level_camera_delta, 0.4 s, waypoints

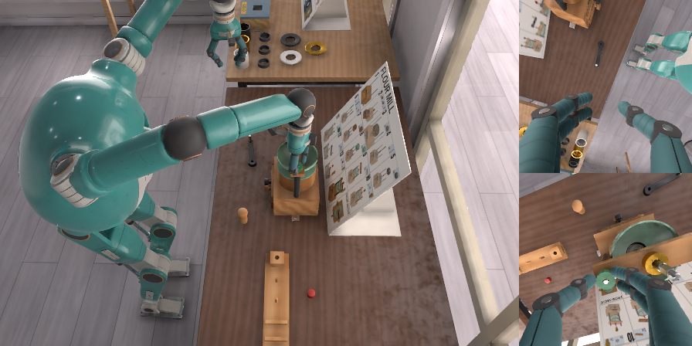R 71 980 796, 0 100 1, 31 0 95, 25, tips 0 -22 145, 12 15 145, -12 24 147. L -125 871 1124, -1 100 0, -97 -1 -26, 36, tips 0 26 145, 12 -26 147, -12 -26 146. Base. Camera 1221, -3 79 62, 100 3 0

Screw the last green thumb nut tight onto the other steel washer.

R502501499500498500509t500496500i500510502m500501500 L501500500500500500501t500500500i500500500m500500500 B500500500
